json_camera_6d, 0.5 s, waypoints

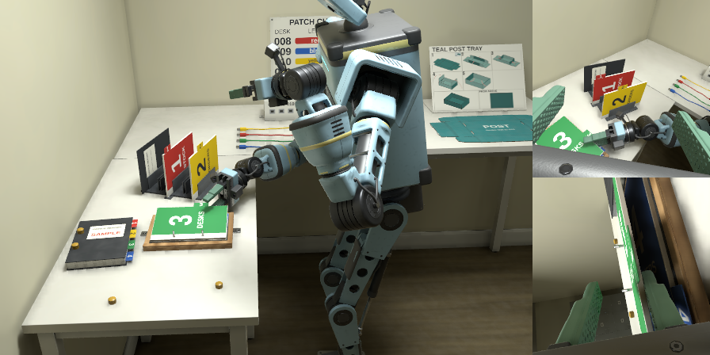R -170 82 1653, -56 52 -64, 1 78 62, 42. L -30 -214 1394, -55 -3 83, 82 -22 53, 110. Base. Camera 1692, -2 -90 -43
{"right": {"position": [-0.170, 0.082, 1.653], "rotation": [-0.831, -0.340, 0.441, 0.013, 0.781, 0.624], "gripper": 0.042}, "left": {"position": [-0.030, -0.214, 1.394], "rotation": [-0.168, -0.975, -0.144, 0.818, -0.219, 0.532], "gripper": 0.110}, "base": [0.000, 0.000, 0.000]}

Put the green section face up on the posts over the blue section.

{"right": {"position": [-0.145, 0.063, 1.686], "rotation": [-0.836, -0.349, 0.423, -0.001, 0.771, 0.636], "gripper": 0.042}, "left": {"position": [-0.030, -0.214, 1.394], "rotation": [-0.168, -0.975, -0.144, 0.818, -0.219, 0.532], "gripper": 0.110}, "base": [0.000, 0.000, 0.000]}
